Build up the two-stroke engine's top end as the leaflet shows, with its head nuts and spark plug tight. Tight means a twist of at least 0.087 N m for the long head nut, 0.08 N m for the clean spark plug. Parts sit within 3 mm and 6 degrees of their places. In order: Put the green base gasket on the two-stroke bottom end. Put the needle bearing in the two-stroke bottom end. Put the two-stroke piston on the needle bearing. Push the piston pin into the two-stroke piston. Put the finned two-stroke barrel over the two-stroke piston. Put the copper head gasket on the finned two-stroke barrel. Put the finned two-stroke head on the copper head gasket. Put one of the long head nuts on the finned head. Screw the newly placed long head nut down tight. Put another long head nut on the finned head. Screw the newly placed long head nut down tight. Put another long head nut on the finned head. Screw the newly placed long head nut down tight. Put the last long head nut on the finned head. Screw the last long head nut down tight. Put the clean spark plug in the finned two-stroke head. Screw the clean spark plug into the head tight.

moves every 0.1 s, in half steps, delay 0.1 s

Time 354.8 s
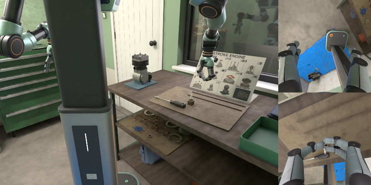C523 R597598521500600500557500418000t500491629i512506631m488507631e572494453 L380576518500600500600500498126t500575645i512426647m488426647e365530435

R466472568500394497500
R467472565500394497500
R463472563500394497500
R460472563502394496500
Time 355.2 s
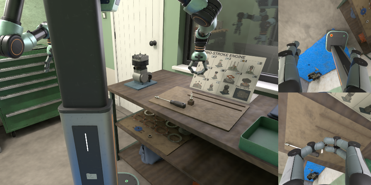C523 R589593539500600500599500489000t500491629i512506631m488507631e566505462 L380576518500600500600500498126t500575645i512426647m488426647e365530435

R456474561503394498500
R455474559502394499500
R451476557500396497500
R446476558500394497500
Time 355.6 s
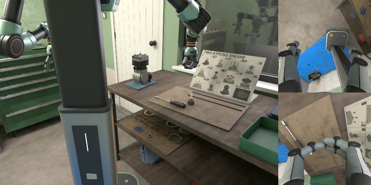C523 R579588553500600501579499562000t500491629i512506631m488507631e559514471 L380576518500600500600500498126t500575645i512426647m488426647e365530435

R444476558500394497500
R444474555499396498500
R440476550499396498500
R435476547500396500500
